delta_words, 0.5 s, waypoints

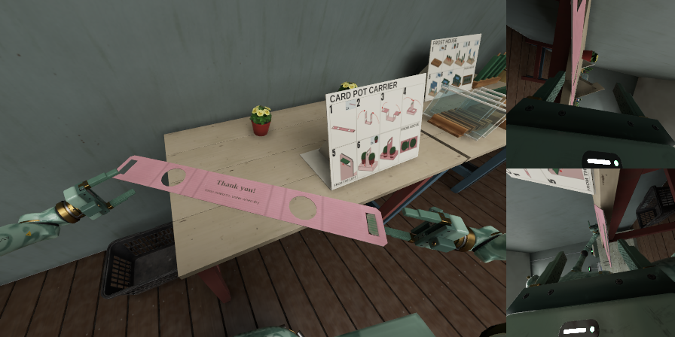R 388 457 228, -96 -1 28, -1 100 1, 95. L -414 452 357, 72 -1 70, -2 -100 0, 90. Base. Head -11 47. Camera 1291, 0 73 68, 100 0 0

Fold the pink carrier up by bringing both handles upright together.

R left 68 down 32 away 18 tipaway 0 close 51 L right 44 down 41 away 39 tipaway 0 close 44 B500500500
